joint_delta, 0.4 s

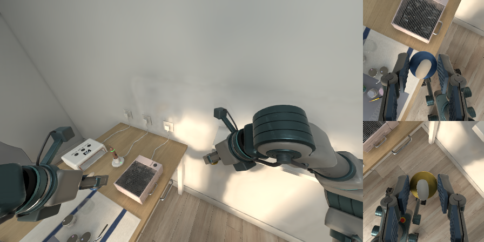R joints 146 43 -72 103 -73 105 53, 469 -168 1137, 49 13 -86, 24 -97 -1, 36. L joints 145 44 -70 105 -74 106 54, 463 171 1138, 51 -13 -85, -24 -97 1, 36. Torso joints 143. Base. Head -12 36. Camera 257 -19 1449, 79 -17 -59, -21 -98 0

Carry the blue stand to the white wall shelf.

R500499499499500500500464 L499501500500500499499464 B499499465
